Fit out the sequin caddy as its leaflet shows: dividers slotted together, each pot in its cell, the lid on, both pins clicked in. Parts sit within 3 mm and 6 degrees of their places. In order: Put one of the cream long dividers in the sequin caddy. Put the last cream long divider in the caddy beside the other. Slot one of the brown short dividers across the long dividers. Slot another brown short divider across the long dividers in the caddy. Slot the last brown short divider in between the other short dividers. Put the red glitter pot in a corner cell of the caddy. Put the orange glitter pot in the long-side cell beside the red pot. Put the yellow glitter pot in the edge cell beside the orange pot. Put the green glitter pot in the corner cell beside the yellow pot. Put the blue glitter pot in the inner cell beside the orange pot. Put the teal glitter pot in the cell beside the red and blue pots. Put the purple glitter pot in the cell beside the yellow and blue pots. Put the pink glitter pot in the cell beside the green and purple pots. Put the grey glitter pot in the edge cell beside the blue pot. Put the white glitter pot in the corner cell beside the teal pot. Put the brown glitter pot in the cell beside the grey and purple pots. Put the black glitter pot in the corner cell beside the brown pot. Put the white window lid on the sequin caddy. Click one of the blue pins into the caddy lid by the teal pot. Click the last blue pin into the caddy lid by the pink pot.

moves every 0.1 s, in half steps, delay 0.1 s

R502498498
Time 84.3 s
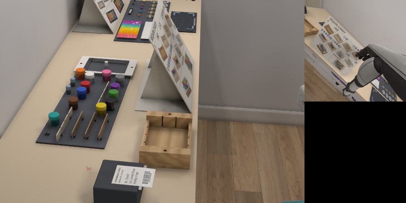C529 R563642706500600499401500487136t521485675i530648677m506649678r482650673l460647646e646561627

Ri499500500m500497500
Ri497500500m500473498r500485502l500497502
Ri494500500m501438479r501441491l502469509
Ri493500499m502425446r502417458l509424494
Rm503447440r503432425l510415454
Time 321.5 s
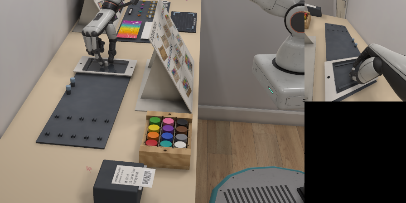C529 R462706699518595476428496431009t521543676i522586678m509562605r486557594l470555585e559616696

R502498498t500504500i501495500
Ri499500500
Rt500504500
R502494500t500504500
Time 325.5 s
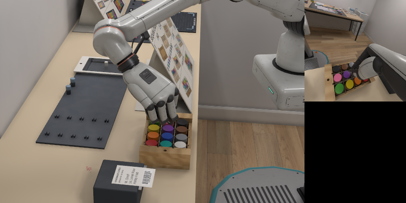C529 R518691566524595518571496430000t521554677i525572678m509562604r486557593l470556584e564604621

hold
R502498502r500500499l501500499
hold
hold
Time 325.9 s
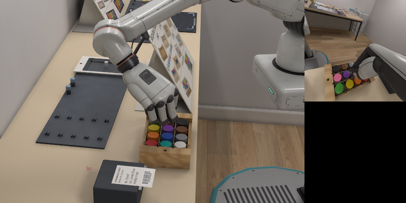C529 R518691566524595518571496429000t521554677i525572678m509562604r486557593l470556584e564604621

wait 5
R500498506
hold
hold
Ri499503500
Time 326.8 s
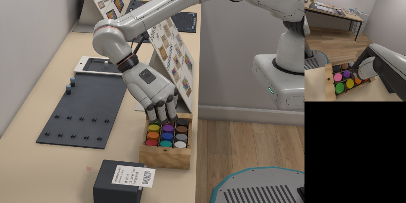C529 R518691566524595518571496429000t521554677i524572678m509562604r486557592l470556583e564604621

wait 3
R497498518500504500500t500501499i500505501
R487496537500510500500t500493499i499514502r500500501l500500501
R476496563500520500500t500482499i498524501m500500501
R467496583500528500500t500480499i497526500r500500501
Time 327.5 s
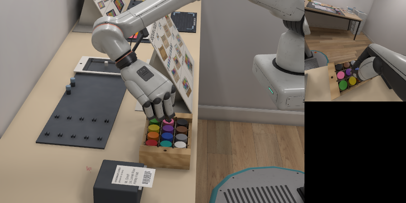C529 R516691571524595517567496426000t521551676i524577679m509562604r486557593l470556584e564603623

R460496600498534500500t500486500
R458494604498534500500t500495500
R458496606500534500500
R458496606500534502500t500501500
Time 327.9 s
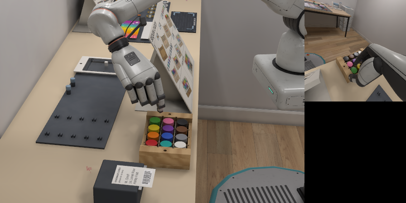C529 R507691592528595510547495412026t521533676i522599679m509562605r486557594l470556584e563596636

R460496606502536500500
R460494604502534500500
R460496604500534502500
R460496604500534502500
